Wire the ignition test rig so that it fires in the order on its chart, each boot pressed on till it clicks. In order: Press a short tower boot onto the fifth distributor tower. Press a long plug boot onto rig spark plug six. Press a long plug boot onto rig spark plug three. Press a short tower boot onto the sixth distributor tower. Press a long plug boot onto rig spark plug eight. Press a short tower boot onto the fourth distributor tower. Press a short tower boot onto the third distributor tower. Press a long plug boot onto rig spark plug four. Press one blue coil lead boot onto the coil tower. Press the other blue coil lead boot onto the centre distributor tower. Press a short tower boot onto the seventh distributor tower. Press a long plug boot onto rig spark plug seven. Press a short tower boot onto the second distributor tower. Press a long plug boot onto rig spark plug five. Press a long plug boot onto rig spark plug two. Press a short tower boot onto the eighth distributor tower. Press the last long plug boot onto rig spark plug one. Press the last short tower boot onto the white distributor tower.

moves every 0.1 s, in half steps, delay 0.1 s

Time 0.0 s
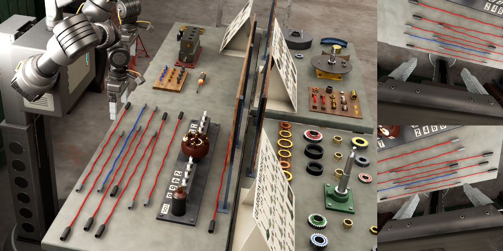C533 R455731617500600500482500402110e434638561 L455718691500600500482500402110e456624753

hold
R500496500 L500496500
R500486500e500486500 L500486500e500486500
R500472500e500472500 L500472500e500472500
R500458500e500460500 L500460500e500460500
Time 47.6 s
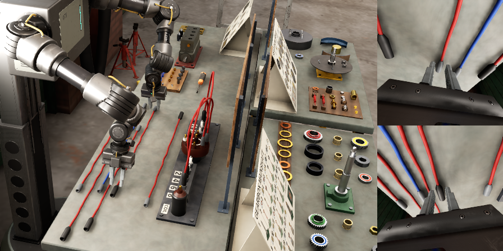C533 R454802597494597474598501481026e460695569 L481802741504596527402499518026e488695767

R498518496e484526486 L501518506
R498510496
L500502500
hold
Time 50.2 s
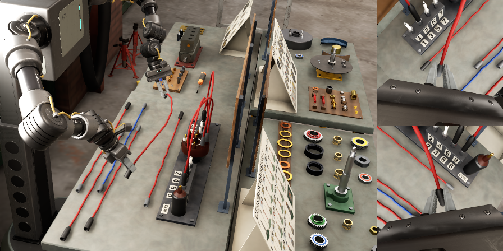C533 R470775592557581513558472424017e413691524 L495773721538584461411523461015e463687807

R555468514531532459500 L537468424452474480500
R563478530533532460500 L541476408454474479500
R570484540533534458500 L542484396454474479500e511602439
R571488547531534459500 L543488392454472481500
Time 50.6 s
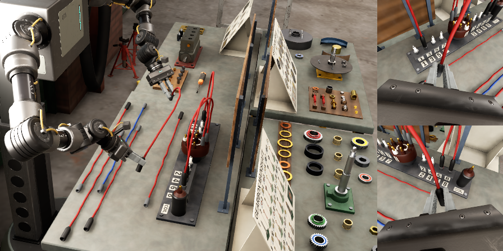C533 R481768594579560513532478408017e405704526 L502766706556563446422518439015e459698805

R571488549529534459500 L543488388454474481500
R572488553529532461500 L542488384458474481500
R577490551522524470500e547580598 L548490385467480486500e512594377
R585494546514516482500e557546581 L554494385477486491500e524562378
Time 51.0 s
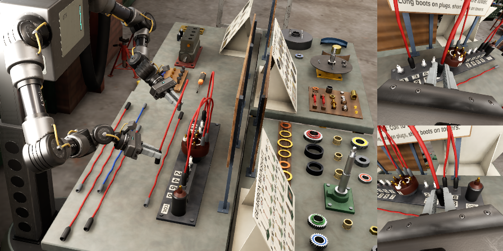C533 R495766604594535504507494400017e410728543 L511763684573537442436505423015e461721787

R595502533507508491500e562514558 L566502397e534528395
R599510518e558496537 L572512416496498498500e536510414
R584512508e548486522 L567514439e532498435
R562510503e535488514 L549512459e521496454
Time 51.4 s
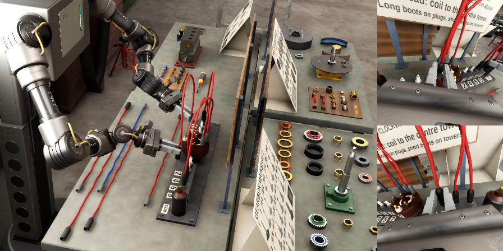C533 R514766610597526499499500400017e421733556 L524763664578528444442500419015e467729766

R532504502 L527506479
hold
R500500500500500500500
L498500500
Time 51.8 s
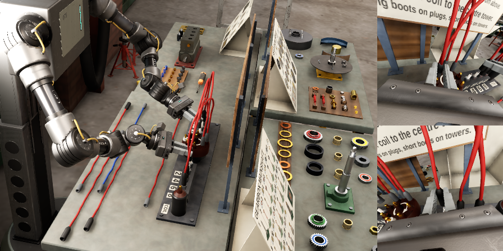C533 R522767611596526499499500400017e426731558 L530765659578528444441500419015e470728760

hold
R500500502
hold
hold
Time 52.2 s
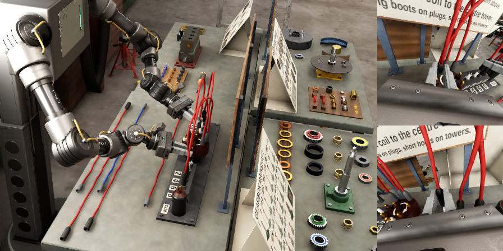C533 R522767611597526499499500400017e426731558 L530765659578528444441500419015e470728760

hold
hold
R500508500 L500510500
R502518500 L500520500
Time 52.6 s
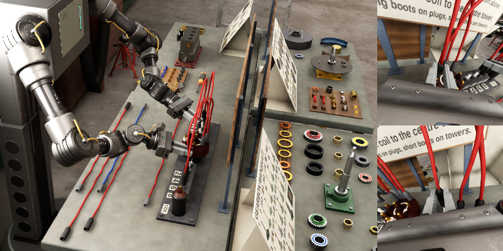C533 R522767611597526499499500400017e426731558 L530765659578528444441500419015e470728760

R502526500 L498524500
R500532500 L498522498
R498536500 L500524498
R498536500 L500526500
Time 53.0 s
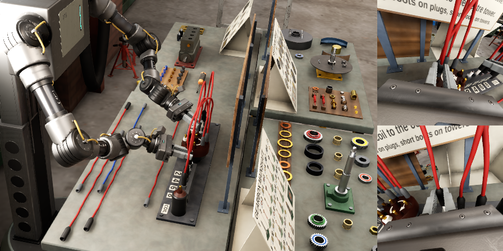C533 R523772611597526499499500400017e425733560 L530769659578528444441500419015e469730758

R500534500 L500532500
R502538502 L500532500
R502528502 L500530500
hold
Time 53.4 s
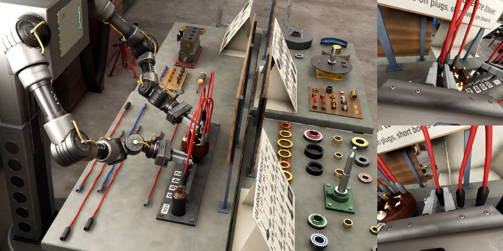C533 R522777611597524499498500400017e424736563 L530772659578526443442500419015e467732757

R502510500e505494495 L500514498
R502502500 L500508498
L500506498
hold
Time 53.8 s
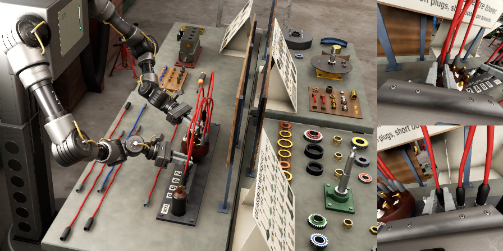C533 R522778611597525499499500400017e424736563 L530772659578526444442500419015e467732757

hold
hold
L502502500500500500500
hold
